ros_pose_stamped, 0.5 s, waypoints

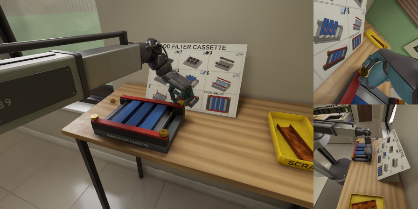R 639 -397 85, 0 0 -100, -22 -98 0, 28, tips 15 26 122, 24 70 123, 5 69 122, -7 29 65, -17 31 57. Base. Camera 35 -387 425, 86 13 -50, 11 -99 -6
pose: {position: {x: 0.6388, y: -0.3973, z: 0.0854}, orientation: {x: -0.994, y: 0.108, z: -0.001, w: 0.000}}
gripper: {position: 0.0281}
thumb: {thumb_x: 0.0154, thumb_y: 0.0260, thumb_z: 0.1222}
index: {index_x: 0.0240, index_y: 0.0695, index_z: 0.1228}
middle: {middle_x: 0.0055, middle_y: 0.0687, middle_z: 0.1223}
ring: {ring_x: -0.0073, ring_y: 0.0289, ring_z: 0.0648}
little: {little_x: -0.0169, little_y: 0.0310, little_z: 0.0568}
base: {forward: 0.0000, left: 0.0000, turn_left: 0.000}

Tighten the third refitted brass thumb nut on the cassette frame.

pose: {position: {x: 0.6383, y: -0.3979, z: 0.0851}, orientation: {x: -0.905, y: -0.425, z: -0.003, w: -0.001}}
gripper: {position: 0.0328}
thumb: {thumb_x: 0.0154, thumb_y: 0.0232, thumb_z: 0.1222}
index: {index_x: 0.0240, index_y: 0.0709, index_z: 0.1229}
middle: {middle_x: 0.0060, middle_y: 0.0712, middle_z: 0.1223}
ring: {ring_x: -0.0083, ring_y: 0.0302, ring_z: 0.0715}
little: {little_x: -0.0173, little_y: 0.0311, little_z: 0.0671}
base: {forward: -0.0001, left: 0.0001, turn_left: 0.000}
